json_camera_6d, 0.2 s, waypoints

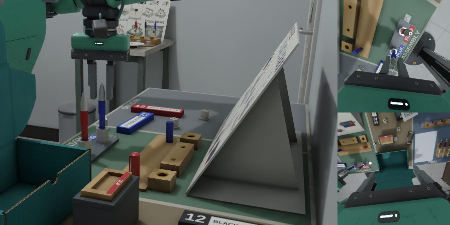R -171 -141 509, -4 96 29, -24 27 -93, 110. L -140 -40 892, -4 96 29, -100 -5 4, 22. Camera 1156, 4 -96 -28
{"right": {"position": [-0.171, -0.141, 0.509], "rotation": [0.969, 0.106, -0.224, -0.245, 0.269, -0.932], "gripper": 0.110}, "left": {"position": [-0.140, -0.040, 0.892], "rotation": [-0.049, 0.284, -0.958, -0.998, -0.051, 0.036], "gripper": 0.022}}

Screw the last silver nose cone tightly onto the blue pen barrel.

{"right": {"position": [-0.171, -0.141, 0.509], "rotation": [0.969, 0.106, -0.224, -0.245, 0.268, -0.932], "gripper": 0.110}, "left": {"position": [-0.140, -0.040, 0.892], "rotation": [0.457, 0.272, -0.847, -0.889, 0.097, -0.448], "gripper": 0.022}}
